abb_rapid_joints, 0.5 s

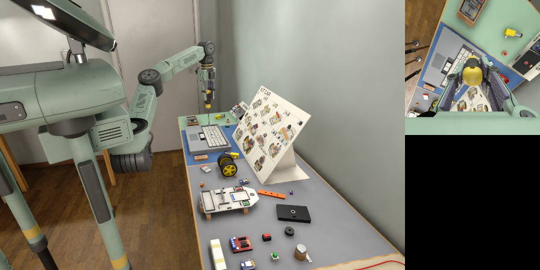R joints -63 116 92 50 69 105 -91, 737 371 198, 0 1 -100, 98 20 0, 31. Torso joints 615. Base. Camera 125 -665 555, 43 79 -44, 86 -50 -5
MoveAbsJ [-63.2,115.7,91.6,50.3,69.2,104.9,-91.1], vmax, fine, tool0;
g_MoveTo 31.2;
Set_torso [614.9];
Set_base [0.0,0.0,0.0];

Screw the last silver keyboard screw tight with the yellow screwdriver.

MoveAbsJ [-64.1,116.3,93.8,52.1,66.7,103.0,-123.1], vmax, fine, tool0;
g_MoveTo 21.5;
Set_base [0.1,0.0,0.0];
